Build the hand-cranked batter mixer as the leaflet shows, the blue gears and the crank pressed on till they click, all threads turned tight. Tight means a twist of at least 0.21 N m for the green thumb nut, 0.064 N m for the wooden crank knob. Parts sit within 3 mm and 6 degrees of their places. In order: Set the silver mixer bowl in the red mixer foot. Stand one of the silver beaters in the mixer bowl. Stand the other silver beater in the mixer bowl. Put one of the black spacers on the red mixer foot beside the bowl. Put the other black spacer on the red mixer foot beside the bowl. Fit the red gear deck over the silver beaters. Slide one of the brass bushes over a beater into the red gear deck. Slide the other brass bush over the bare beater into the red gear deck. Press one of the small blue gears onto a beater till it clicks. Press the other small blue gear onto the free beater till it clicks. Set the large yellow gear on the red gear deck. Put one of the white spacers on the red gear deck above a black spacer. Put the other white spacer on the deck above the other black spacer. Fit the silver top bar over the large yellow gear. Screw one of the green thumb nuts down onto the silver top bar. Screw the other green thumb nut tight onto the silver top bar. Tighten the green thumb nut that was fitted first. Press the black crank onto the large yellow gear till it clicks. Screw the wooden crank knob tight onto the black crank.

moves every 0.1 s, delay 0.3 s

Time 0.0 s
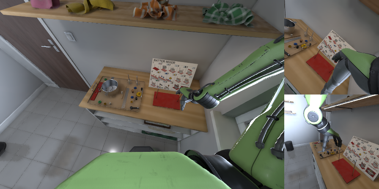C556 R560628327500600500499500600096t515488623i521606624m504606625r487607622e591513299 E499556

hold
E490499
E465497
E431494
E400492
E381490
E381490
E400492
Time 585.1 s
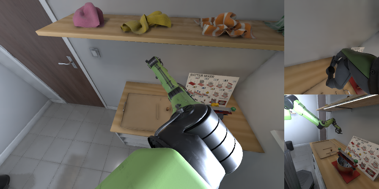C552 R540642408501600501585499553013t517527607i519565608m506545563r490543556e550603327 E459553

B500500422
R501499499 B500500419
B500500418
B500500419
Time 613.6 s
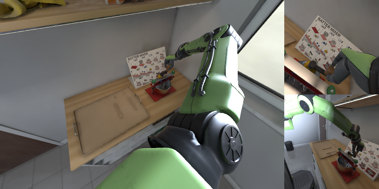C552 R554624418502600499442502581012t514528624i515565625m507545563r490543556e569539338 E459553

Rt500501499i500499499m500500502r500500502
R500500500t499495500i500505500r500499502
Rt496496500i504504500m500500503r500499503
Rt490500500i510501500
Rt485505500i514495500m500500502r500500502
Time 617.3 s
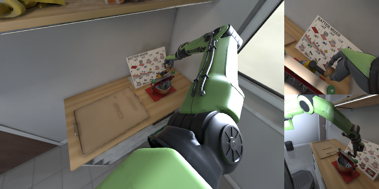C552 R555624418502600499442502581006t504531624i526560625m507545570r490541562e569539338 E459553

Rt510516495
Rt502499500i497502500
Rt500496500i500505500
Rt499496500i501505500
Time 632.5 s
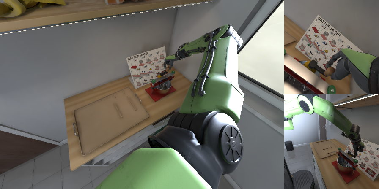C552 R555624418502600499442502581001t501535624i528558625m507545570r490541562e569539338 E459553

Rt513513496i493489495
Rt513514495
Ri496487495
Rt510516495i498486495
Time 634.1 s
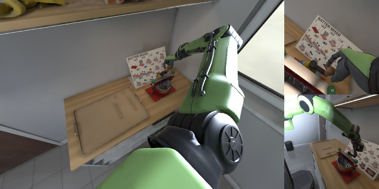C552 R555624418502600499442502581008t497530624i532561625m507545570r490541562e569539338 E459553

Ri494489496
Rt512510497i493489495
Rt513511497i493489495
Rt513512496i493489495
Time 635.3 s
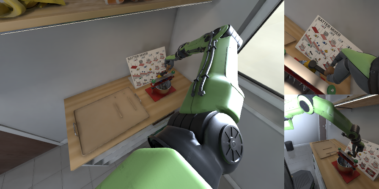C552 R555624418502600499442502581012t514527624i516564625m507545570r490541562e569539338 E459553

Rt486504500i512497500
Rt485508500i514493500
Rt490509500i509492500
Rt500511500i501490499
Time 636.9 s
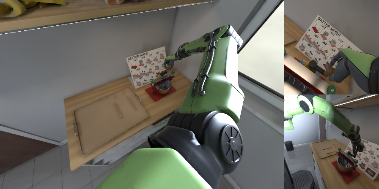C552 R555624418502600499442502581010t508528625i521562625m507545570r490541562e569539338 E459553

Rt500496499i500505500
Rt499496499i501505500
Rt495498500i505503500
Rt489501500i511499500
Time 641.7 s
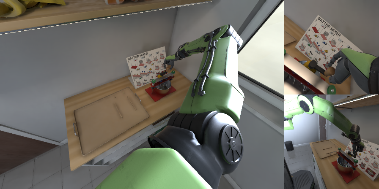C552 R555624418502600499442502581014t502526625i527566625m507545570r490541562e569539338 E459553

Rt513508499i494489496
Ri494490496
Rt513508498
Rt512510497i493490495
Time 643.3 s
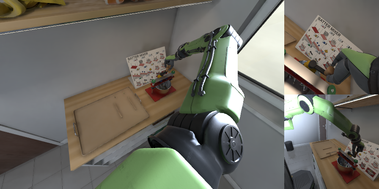C552 R555624418502600499442502581016t514525624i515568625m507545570r490541562e569539338 E459553

Rt494509499i505492499
Rt504512499i497489498
Rt512515498i493486496
Rt514509500
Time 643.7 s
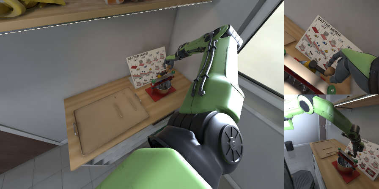C552 R555624418502600499442502581012t499527625i530564625m507545570r490541562e569539338 E459553

Rt513508499i494490496
hold
Rt512509497i493489495
Rt512510497i493489495
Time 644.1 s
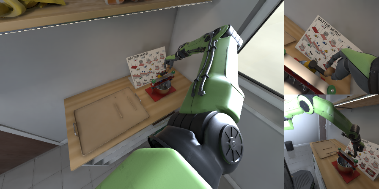C552 R555624418502600499442502581001t501536624i529558625m507545570r490541562e569539338 E459553

Rt513512496i493489495
Rt513514496i494488495
Rt513515495i495487495
Rt512516495
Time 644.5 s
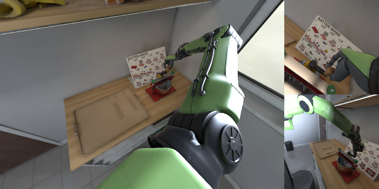C552 R555624418502600499442502581007t504530624i525561625m507545570r490541562e569539338 E459553

Rt505500500i497501500
Rt502498500i499504500
Rt500496500i500505500
Rt498497500i502504500
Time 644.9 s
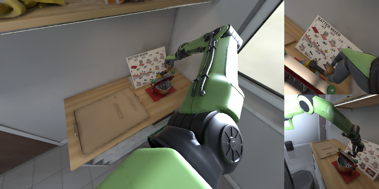C552 R555624418502600499442502581012t513527624i516563625m507545570r490541562e569539338 E459553

Rt493500499i508501500
Rt487504500i513496500
Rt485508500i514493500
Rt490508500i508492500
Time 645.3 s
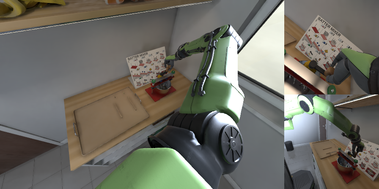C552 R554624418502600499442502581018t514524624i516569625m507545570r490541562e569539338 E459553

Rt500511499i501490498
Rt509513499i494487497
Rt512514498i492486495
Rt513509499i493489496
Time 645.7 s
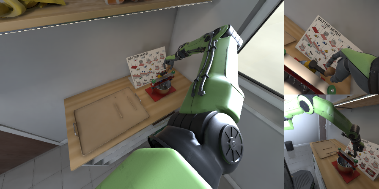C552 R555624418502600499442502581009t498530625i531563625m507545570r490541562e569539338 E459553

hold
Rt513509498i494489495
Rt513511497i493489495
Rt513512496i493489495
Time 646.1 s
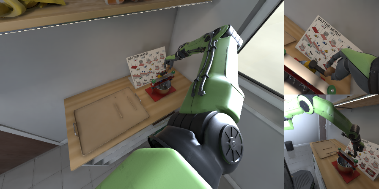C552 R555624418502600499442502581003t501534624i528559625m507545570r490541562e569539338 E459553

Rt513513496i493488495
Rt513515495
Ri496486495
Rt509517495
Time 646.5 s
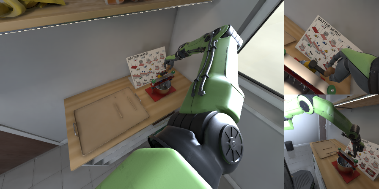C552 R555624418502600499442502581009t506529625i523562625m507545570r490541562e569539338 E459553

Rt502500500i498502500
Rt500496499i500505500
Rt499496500i501505500
Rt494498500i505502500
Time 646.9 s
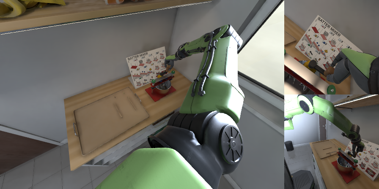C552 R555624418502600499442502581012t515527625i515564625m507545570r490541562e569539338 E459553

Rt488502500i511499500
Rt484506500i514494500
Rt487508500i512493500
Rt496510499i504491499
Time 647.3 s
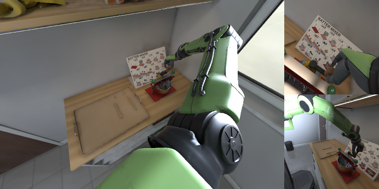C552 R555624418502600499442502581018t513523624i517569625m507545570r490541562e569539338 E459553

Rt506513499i496488497
Rt512515498i492485496
Rt513508500i493489497
Rt513507499
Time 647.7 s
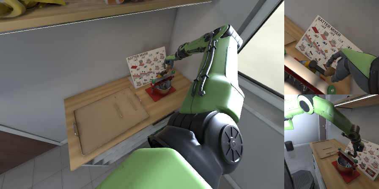C552 R555624418502600499442502581007t497531624i532562625m507545570r490541562e569539338 E459553

Ri494490496
Rt512510497i494489495
Rt513511496i494489494
Rt513513496i494489495
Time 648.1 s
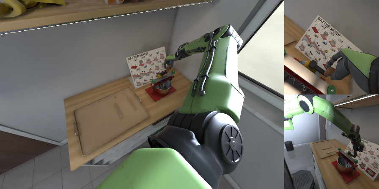C552 R555624418502600499442502581004t502533625i528559626m507545570r490541562e569539338 E459553

Rt513514496i494488495
Rt512516495i495487495
Ri497486495
Rt504500499i497502500
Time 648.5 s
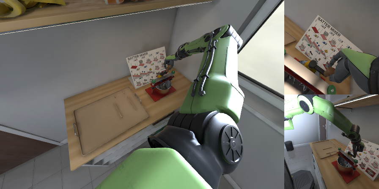C552 R555624418502600499442502581009t507529624i523562625m507545570r490541562e569539338 E459553

Rt502498500i498504500
Rt502496500i499506500
Rt498498500i502504500
Rt492500500i509500500
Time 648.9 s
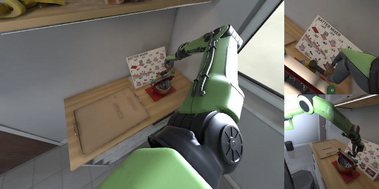C552 R555624418502600499442502581013t512527624i516564625m507545570r490541562e569539338 E459553

Rt486505500i514495500
Rt486508500i514492500
Rt492509499i507492499
Rt502511499i499490498
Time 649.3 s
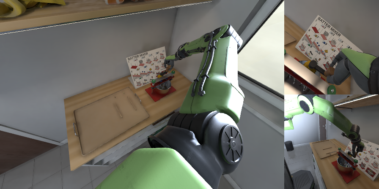C552 R555624418502600499442502581018t511524624i519569625m507545570r490541562e569539338 E459553

Rt510514498i493486496
Rt512514498i492486496
Rt513508500i493489497
Rt513508499i493489496
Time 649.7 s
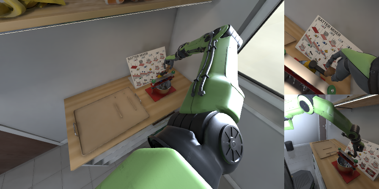C552 R555624418502600499442502581004t499533624i531559624m507545570r490541562e569539338 E459553

Ri493489495
Rt514510497i493489495
Rt515512497i494489495
Rt515513496i494489495
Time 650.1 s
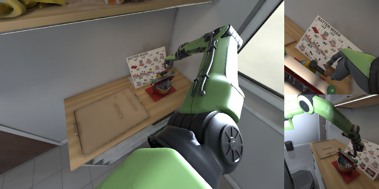C552 R555624418502600499442502581004t501533624i528559626m507545570r490541562e570539338 E459553

Rt515515496i495489495
Rt515516495i496488495
hold
Rt507498500i497505500
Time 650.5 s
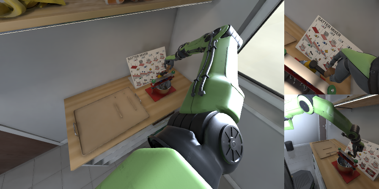C552 R555624417502600499441502581009t504529624i522561625m507545570r490541562e570539338 E459553

Rt505495500i498508500
Rt503495500i500507500
Rt495498500i506503500
Rt488502500i512497500
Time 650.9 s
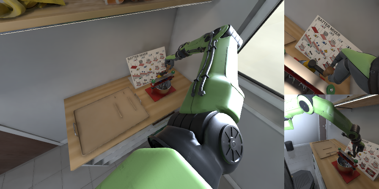C552 R555624418502600499442502581010t510528624i516562625m507545570r490541562e569539338 E459553

Rt485507500i514493500
Rt489509500i510492500
Rt498510500i502491499
Rt507513499i495488497
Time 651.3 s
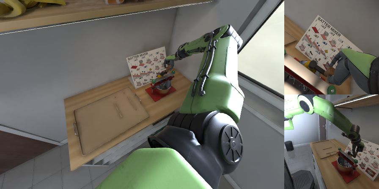C552 R555624418502600499442502581017t508524624i522568625m507545570r490541562e570539338 E459553

Rt512514498i492485496
Rt514509499i494489497
hold
Ri494490496
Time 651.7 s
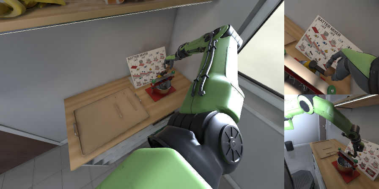C552 R555624418502600499442502581002t499534624i530559624m507545570r490541562e569539338 E459553

Rt513510498i493490495
Rt514511497i492490495
Rt516512496
Rt516513496i494489496
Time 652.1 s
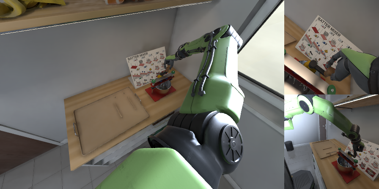C552 R555624418502600499442502581004t502533624i528559625m507545570r490541562e569539338 E459553

Rt516515496i496489496
Ri497489496
Rt506497500i497505500
Rt506493501i499508501
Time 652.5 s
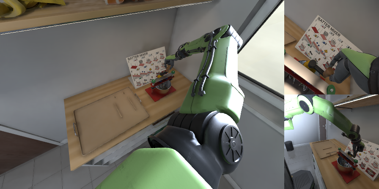C552 R555624418502600499442502581008t506530624i520560625m507545570r490541562e569539338 E459553

Rt505492501i500509501
Rt498495500i504505500
Rt490500500i510500500
Rt485505500i514495500
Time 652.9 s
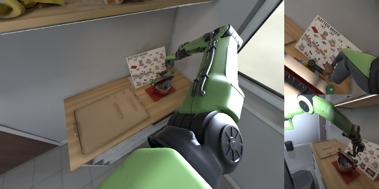C552 R555624418502600499442502581011t512528624i515564625m507545570r490541562e569539338 E459553

Rt486508500i513493500
R500500500t494510500i506492500
Rt504512499i497489498
Rt511515498i492485496
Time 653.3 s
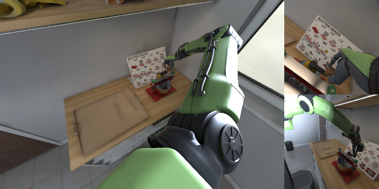C552 R554624418502600499442502581016t505525624i525567625m507545570r490541562e569539338 E459553

Rt514509499
Ri494489496
Rt513508499i493489496
R499500500t513510498i493489495
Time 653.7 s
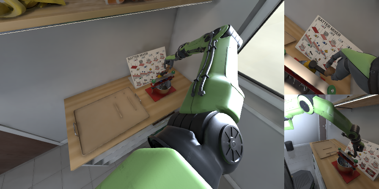C552 R555624418502600499442502581002t500535624i530559625m507545570r490541562e570539338 E459553

Rt514510497i493489495
Rt515511497i493490495
Rt516513496i493490495
Rt515514496
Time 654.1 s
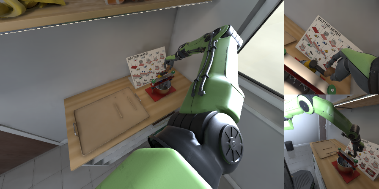C552 R555624418502600499442502581004t501532624i527559625m507545570r490541562e570539338 E459553

Rt514515496i496489496
R498501498500500500500t507498500i496505501
Rt507495500i498507501
Rt506492501i500509501
